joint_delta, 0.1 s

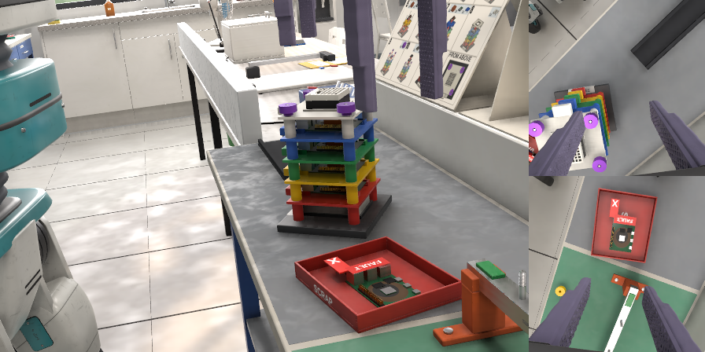R joints 106 29 -103 55 105 -94 90, 601 -265 248, 0 0 -100, 91 42 0, 64. L joints 98 31 -80 84 96 -104 32, 508 158 270, 0 0 -100, 38 93 0, 80. Torso joints 385. Base. Camera 510 -901 379, -7 95 -30, 99 4 -11

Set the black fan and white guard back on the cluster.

R500499500498500499499500 L533556465531533507477500 B500500500
